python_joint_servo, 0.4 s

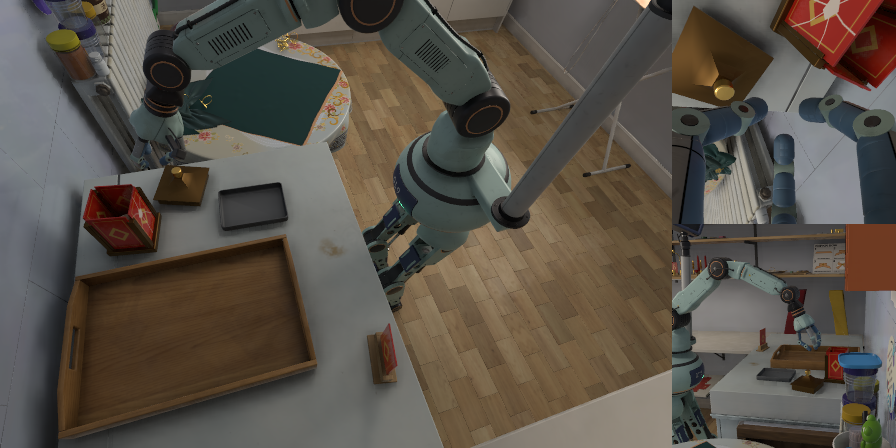R joints 6 40 71 0 39 2, 711 -83 178, 42 -6 -90, 89 -13 43, 29, tips 0 -23 146, 19 11 146, -19 11 146. Torso joints 313. Base. Camera 509 526 775, -21 -49 -85, -96 28 7
arm.servo_j([0.112, 0.698, 1.237, -0.006, 0.680, 0.037])
arm.gripper.move(0.029)
arm.move_thumb(0.000, -0.023, 0.146)
arm.move_index(0.019, 0.011, 0.146)
arm.move_middle(-0.019, 0.011, 0.146)
torso.move(0.313)
base.move(0.000, 0.000, 0.000)

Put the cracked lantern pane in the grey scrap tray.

arm.servo_j([0.002, 0.872, 0.876, -0.063, 0.915, 0.153])
arm.gripper.move(0.019)
arm.move_thumb(0.000, -0.021, 0.146)
arm.move_index(0.017, 0.010, 0.146)
arm.move_middle(-0.017, 0.010, 0.146)
